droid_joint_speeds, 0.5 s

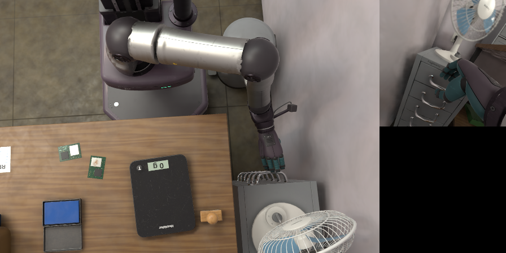R joints -71 74 -1 93 61 -63 3, 401 469 84, 51 29 -81, 85 0 53, 35, tips 15 22 124, 21 72 125, 4 72 125, -12 73 122, -28 75 109. Torso joints 532. Camera 422 146 1250, -14 1 -99, 6 100 0

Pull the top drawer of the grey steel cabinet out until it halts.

[0.10, 0.26, -0.05, -0.27, -0.10, 0.07, 0.03, 0.73, 0.000, 0.011, 0.000, 0.000, -0.008, 0.000, 0.000, -0.010, 0.000, 0.000, -0.014, 0.000, 0.002, -0.012, 0.000, 0.000]
